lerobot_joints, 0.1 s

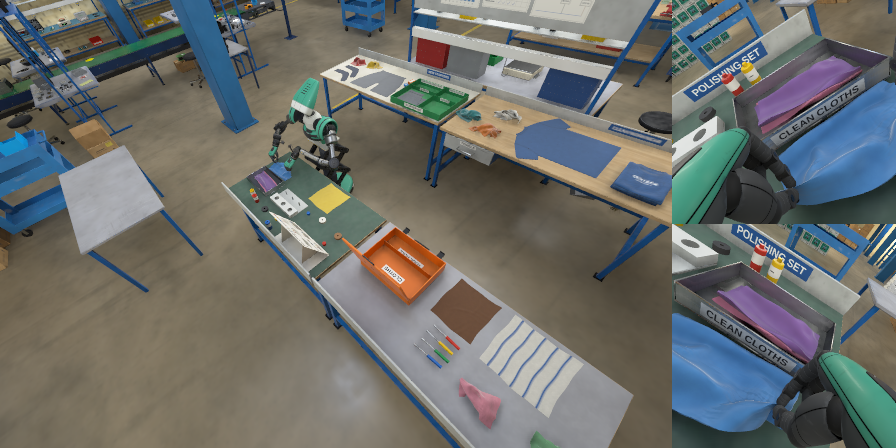R joints 43 46 -42 130 33 -83 58, 471 -100 62, 2 17 -98, 100 7 3, 0, tips 16 45 122, 16 59 124, 7 45 63, -10 42 56, -22 42 51. L joints 40 43 -40 131 31 -85 56, 465 94 64, 2 -17 -99, -100 7 -3, 0, tips 16 -37 124, 19 -50 124, 7 -45 63, -10 -43 56, -22 -42 51. Torso joints 198. Base. Camera 1298 1946 1656, -35 -53 -78, -74 66 -12
{"right_j1.pos": 42.6, "right_j2.pos": 45.9, "right_j3.pos": -42.0, "right_j4.pos": 130.2, "right_j5.pos": 33.0, "right_j6.pos": -82.6, "right_j7.pos": 57.7, "right_grip.pos": 0, "right_thumb_x.pos": 15.9, "right_thumb_y.pos": 45.2, "right_thumb_z.pos": 121.6, "right_index_x.pos": 15.9, "right_index_y.pos": 59.0, "right_index_z.pos": 123.7, "right_middle_x.pos": 7.0, "right_middle_y.pos": 44.6, "right_middle_z.pos": 63.1, "right_ring_x.pos": -10.4, "right_ring_y.pos": 42.5, "right_ring_z.pos": 55.9, "right_little_x.pos": -21.8, "right_little_y.pos": 41.8, "right_little_z.pos": 51.1, "left_j1.pos": 40.4, "left_j2.pos": 43.2, "left_j3.pos": -40.1, "left_j4.pos": 131.4, "left_j5.pos": 31.0, "left_j6.pos": -85.4, "left_j7.pos": 56.4, "left_grip.pos": 0, "left_thumb_x.pos": 16.1, "left_thumb_y.pos": -37.2, "left_thumb_z.pos": 123.9, "left_index_x.pos": 18.9, "left_index_y.pos": -50.4, "left_index_z.pos": 124.0, "left_middle_x.pos": 6.8, "left_middle_y.pos": -44.8, "left_middle_z.pos": 62.7, "left_ring_x.pos": -10.0, "left_ring_y.pos": -43.2, "left_ring_z.pos": 55.9, "left_little_x.pos": -21.8, "left_little_y.pos": -41.7, "left_little_z.pos": 50.7, "t1.pos": 198.2, "forward.pos": 0.0, "left.pos": 0.0, "turn_left.pos": 0.0}

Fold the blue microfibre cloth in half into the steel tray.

{"right_j1.pos": 43.0, "right_j2.pos": 45.8, "right_j3.pos": -41.7, "right_j4.pos": 130.1, "right_j5.pos": 33.6, "right_j6.pos": -83.0, "right_j7.pos": 57.5, "right_grip.pos": 0, "right_thumb_x.pos": 17.0, "right_thumb_y.pos": 57.0, "right_thumb_z.pos": 116.5, "right_index_x.pos": 18.0, "right_index_y.pos": 46.6, "right_index_z.pos": 119.3, "right_middle_x.pos": 6.9, "right_middle_y.pos": 44.7, "right_middle_z.pos": 63.2, "right_ring_x.pos": -10.6, "right_ring_y.pos": 42.8, "right_ring_z.pos": 55.6, "right_little_x.pos": -21.3, "right_little_y.pos": 41.5, "right_little_z.pos": 51.3, "left_j1.pos": 40.9, "left_j2.pos": 43.0, "left_j3.pos": -39.8, "left_j4.pos": 131.3, "left_j5.pos": 31.5, "left_j6.pos": -85.9, "left_j7.pos": 56.2, "left_grip.pos": 0, "left_thumb_x.pos": 17.5, "left_thumb_y.pos": -55.0, "left_thumb_z.pos": 116.8, "left_index_x.pos": 19.7, "left_index_y.pos": -35.2, "left_index_z.pos": 116.6, "left_middle_x.pos": 6.8, "left_middle_y.pos": -44.8, "left_middle_z.pos": 62.6, "left_ring_x.pos": -10.2, "left_ring_y.pos": -43.5, "left_ring_z.pos": 55.7, "left_little_x.pos": -21.4, "left_little_y.pos": -41.7, "left_little_z.pos": 50.7, "t1.pos": 198.1, "forward.pos": 0.0, "left.pos": -0.1, "turn_left.pos": 0.0}
